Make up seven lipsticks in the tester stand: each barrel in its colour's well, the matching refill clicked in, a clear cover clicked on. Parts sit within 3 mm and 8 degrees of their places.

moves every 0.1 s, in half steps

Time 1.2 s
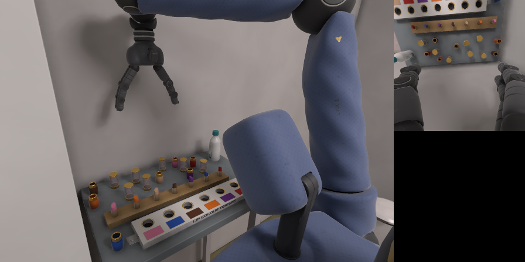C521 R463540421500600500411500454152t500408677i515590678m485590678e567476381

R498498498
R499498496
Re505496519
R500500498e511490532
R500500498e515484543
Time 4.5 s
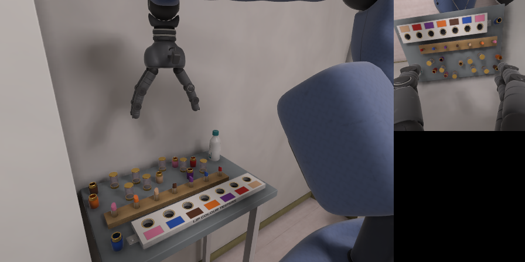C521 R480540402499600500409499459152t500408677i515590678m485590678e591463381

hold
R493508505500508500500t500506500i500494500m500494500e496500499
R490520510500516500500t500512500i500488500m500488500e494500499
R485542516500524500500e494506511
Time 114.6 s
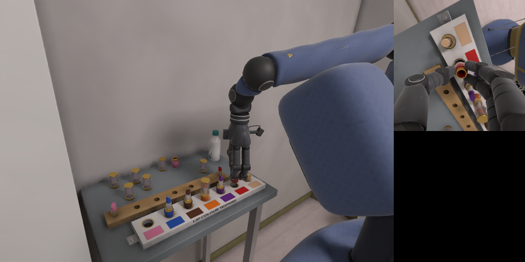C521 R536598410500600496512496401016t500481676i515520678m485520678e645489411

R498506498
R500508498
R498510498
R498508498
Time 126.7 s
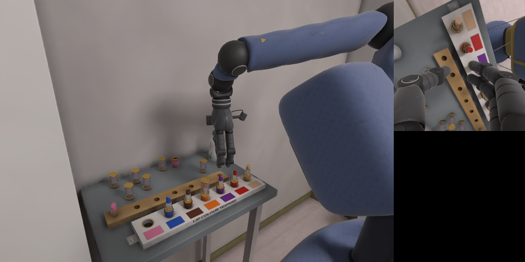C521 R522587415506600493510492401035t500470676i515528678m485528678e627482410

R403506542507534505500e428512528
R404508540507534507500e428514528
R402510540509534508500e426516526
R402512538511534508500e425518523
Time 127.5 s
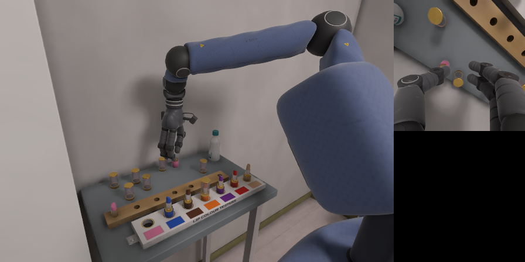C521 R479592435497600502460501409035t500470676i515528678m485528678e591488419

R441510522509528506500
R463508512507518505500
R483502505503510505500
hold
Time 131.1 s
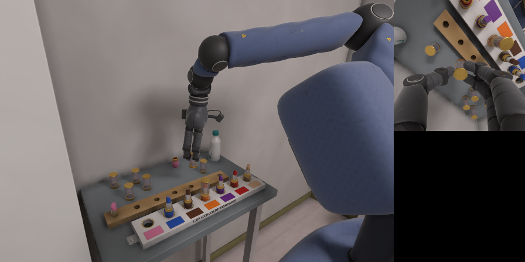C521 R503584416493600502484501401015t500480676i515517677m485518678e617483413

R575476444497476495500e573496480
R574478446497474495500e572500482
R567484451494474497500e566500483
R558488457494474497500
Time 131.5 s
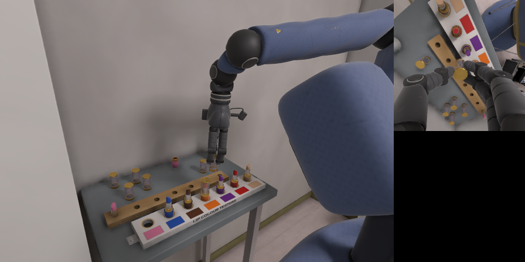C521 R518580404495600499504499400015t500480676i515517677m485518678e633482408

R540494468496480497500
R524498478498486498500
R510500488498492498500
hold
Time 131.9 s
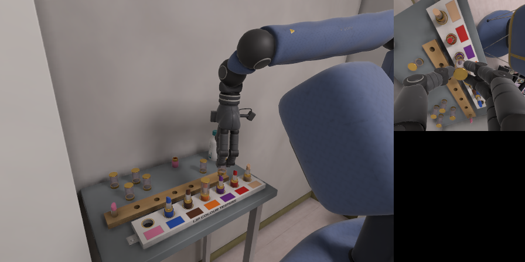C521 R523580401496600497513498401015t500480676i515517677m485518678e639483407

hold
hold
R500498498
R500500498501500504500
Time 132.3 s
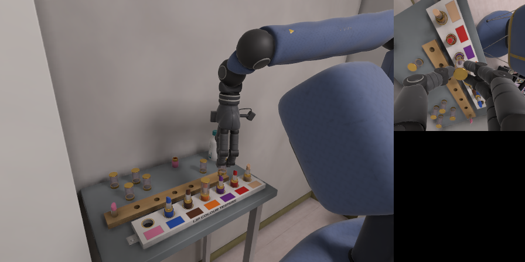C521 R523580401496600497513498401015t500480676i515517677m485518678e639483407

R503504496503500509500
R502506498503500509500
R500508498
R499510496
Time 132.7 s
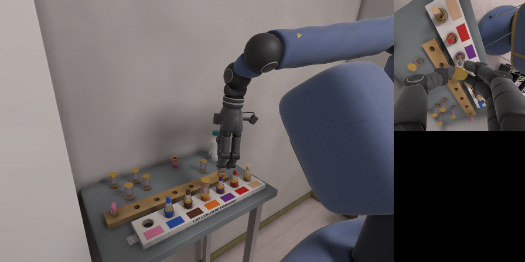C521 R524582401491600498513499401015t500480676i515517677m485518678e643486409

R497508495
R498508498
R500510498
R500510498
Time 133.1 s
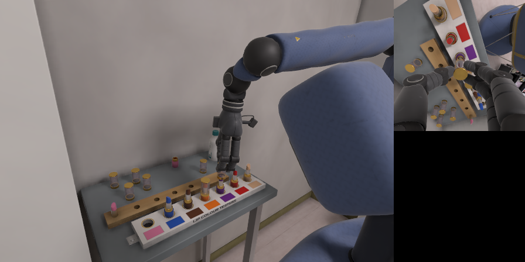C521 R524585401491600498513499401015t500480676i515517677m485518678e642487410

R498508498
R498508498
R499508496e500502500
R499510496
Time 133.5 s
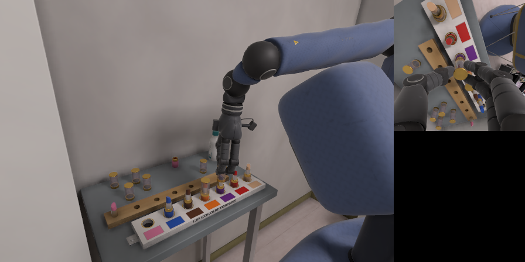C521 R524587401491600498513499401015t500480676i515517677m485518678e642487411

R498508498
R500508500
R500508498
R499510496
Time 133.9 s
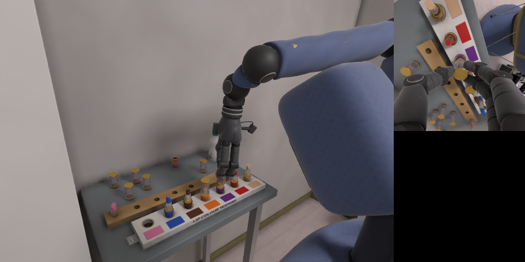C521 R524589401491600498513499401015t500480676i515517677m485518678e642488412

R498510498
R498508498
R500508498
R500510498
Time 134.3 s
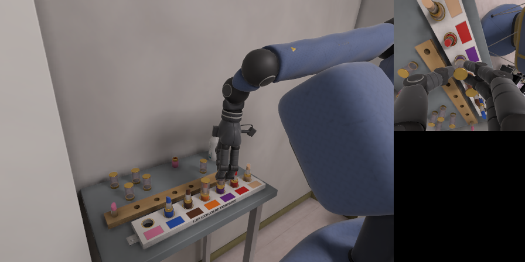C521 R524592401491600498513500401015t500480676i515517677m485518678e641489413

R499510496
R499508496
R498508498
R500510498
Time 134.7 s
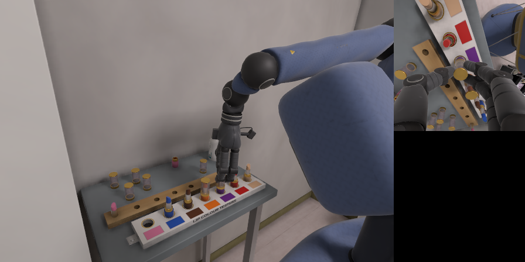C521 R524594400491600498513499401015t500480675i515517677m485518678e641490415

R500514498
R500516500
hold
R498514498
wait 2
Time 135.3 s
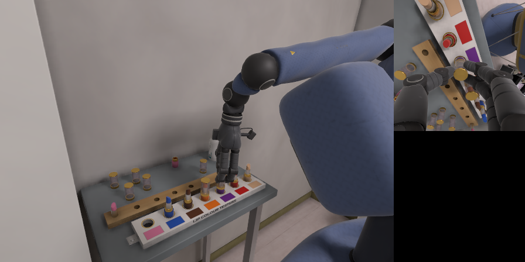C521 R524594401491600498513499401015t500480675i515517677m485518678e641491415

R498506498e500498498
R498500498t500519492i500484494m500483494
R500500498t500507497i500494498m500494498
R500500498t500499500i500501500m500501500
Rt500498500i500502500m500502500
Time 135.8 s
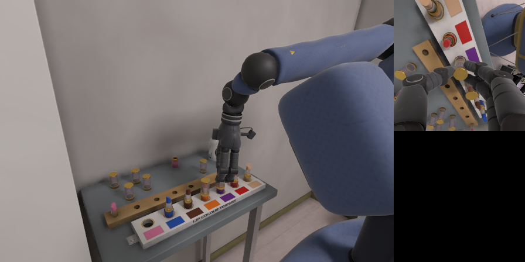C521 R524594401491600498513499401018t500478675i515519678m485520678e641490414

Rt500497500i500503500m500503500
Rt500497500i500504500m500504500
Rt500490500i500511500m500510500
Rt500492501i500513500m500512500
Ri500513501m500511500
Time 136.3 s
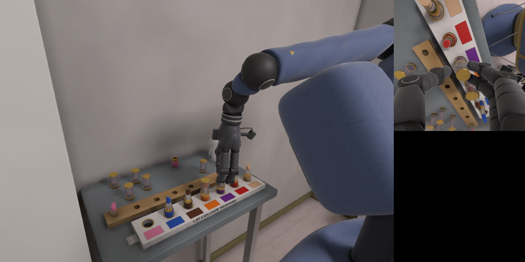C521 R524594401491600498513499401035t500470676i515527677m485528678e641490414

Ri500509501m500508500
hold
Ri500502500m500502500
Ri500497500m500497500
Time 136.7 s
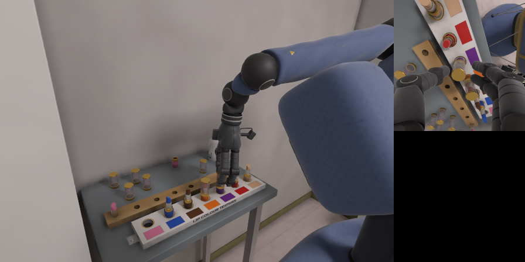C521 R524595401491600498513499401044t500468676i515535678m485535678e641490414

Ri500495500m500495500
hold
R498496498t500502500i500497500
R498488498t500501500i500499500m500501500
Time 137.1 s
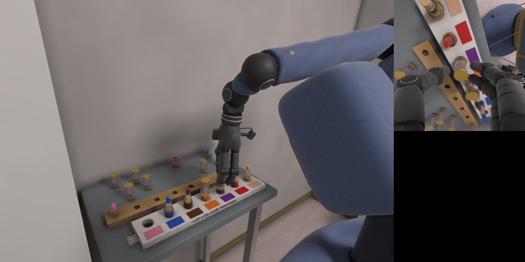C521 R524594401491600498513499401040t500468676i515531678m485531678e641490414

R498480498t500506499i500496499m500497500
R498470498t500501500i500497500
R496464499t500504499i500496499
R483468515500506498500t500510497i500492498m500492498
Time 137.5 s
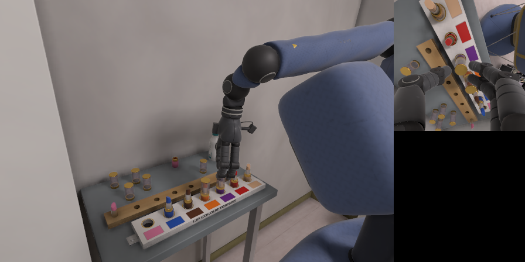C521 R523588401491600498513500401034t500472676i515528678m485529678e642488412

R464478534500512498500t500499500i500500501m500499500e468488498
R446494553502518498500i500502501e448490507
R436504564502524498500t500493502e434498517
R431512569502526498500e429504524
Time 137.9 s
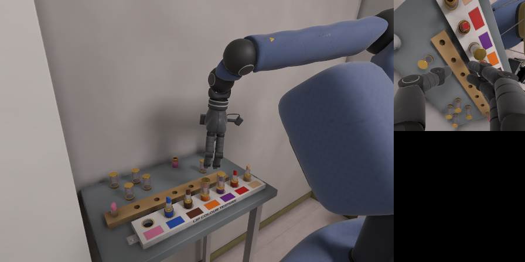C521 R513587412493600499499499400032t500472676i515527678m485527677e630486413

R431516569504526499500t500499501e427506524
R433520567504528499500e427510524
R433522567504528499500e427514524
R431524569504526501500e425516523
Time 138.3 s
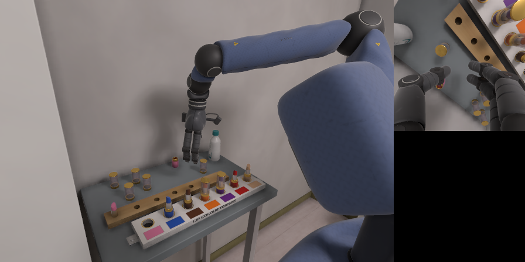C521 R498591429495600502479501402034t500471677i515528678m485527678e612487418

R431524567502526500500e425518521
R439522560504526499500
R448520552504526499500
R461512536504522501500
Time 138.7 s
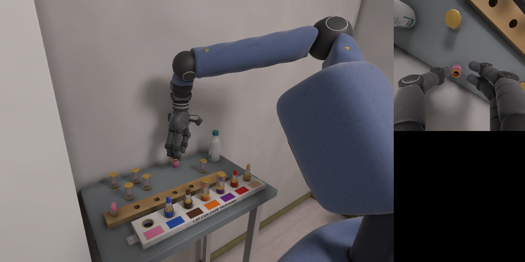C521 R485596443497600504460502408034t500471677i515528678m485527678e596491422

R476508522504516501500
R488502510
hold
hold
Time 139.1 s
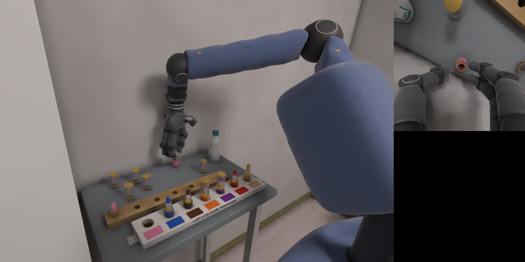C521 R482598447497600505453503412034t500471677i515528678m485527678e592493423

R498498498500500500500
hold
hold
R501508496
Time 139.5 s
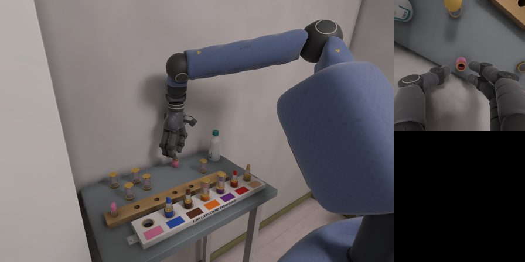C521 R482598447497600505453503412034t500471677i515528678m485527678e592493423

R501518496
R500526498
R498526498t500505500i500496500m500497501
R498520498i500495500m500496501e498510510
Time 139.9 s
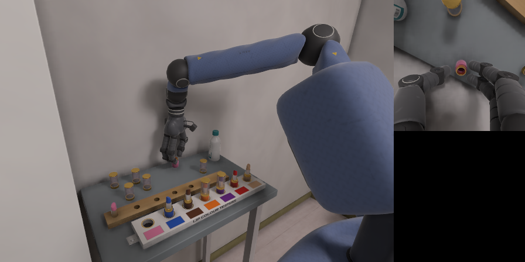C521 R482603446497600505453503412033t500472677i515527678m485527678e592495426

R498514498t500505500i500495500m500496500e499506506
R501506496t500505500i500495500m500494500
Rt500505500i500495500m500494500
Rt500505500i500495500
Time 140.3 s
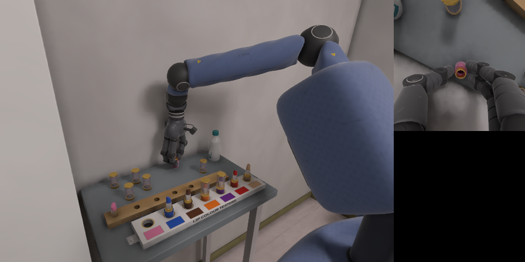C521 R482605446497600505453503412020t500478677i515521678m485521678e592496426

Rt500502500i500495500m500498500
R498498498t500502499i500499499m500498499
Rt500505498i500498499m500496498
Rt500508497i500496498m500494498
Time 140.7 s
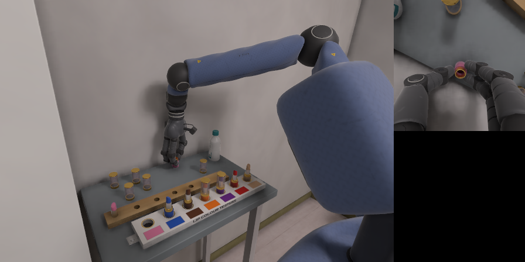C521 R482605446497600505453503412018t500479677i515520678m485520678e592496426

Rt500509497i500494498m500493498
hold
R498492498
R498484498
